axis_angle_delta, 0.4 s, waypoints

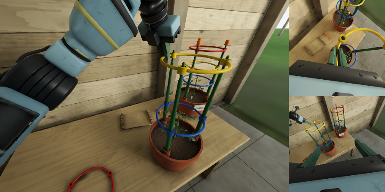R 235 -395 1315, 88 21 -43, 24 -97 2, 110. L 629 0 1202, 50 -29 -82, -49 -87 0, 8. Base. Head 9 33. Camera 217 13 1286, 83 13 -55, 15 -99 0

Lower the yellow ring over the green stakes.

right position: 0.0 0.0 0.0
left position: -0.1 -0.1 -7.8; rotation: 0.03 0.06 1.00 0.5; gripper: 0.0
base: 0.0 0.0 0.0
